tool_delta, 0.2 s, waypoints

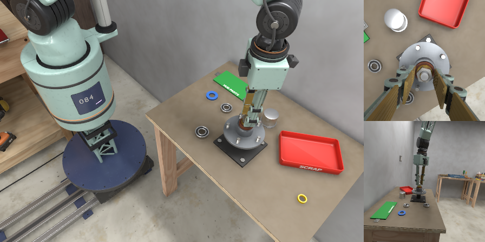R 210 638 537, 0 100 0, -2 0 -100, 41. Base. Camera 805, 0 78 63, 100 0 0

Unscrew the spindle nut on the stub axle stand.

R500500500500500541500 B500500500
